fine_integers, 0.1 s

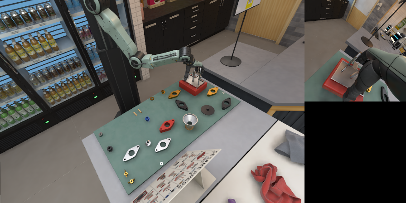R 326 523 975, -2 -3 -100, -39 92 -2, 115, tips 19 -12 148, 28 124 149, 5 130 149, -16 126 146. Base. Camera 1157 55 1685, -68 12 -72, 27 96 -10
32622,52313,97526,6140,-30554,396,11520,1927,-1191,14757,2772,12441,14903,522,12975,14932,-1590,12577,14562,0,0,0

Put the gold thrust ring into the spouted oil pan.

32622,52325,101911,6139,-30532,422,11520,1951,-1295,14715,2767,12510,14870,517,12568,14993,-1585,12606,14560,8,0,-2
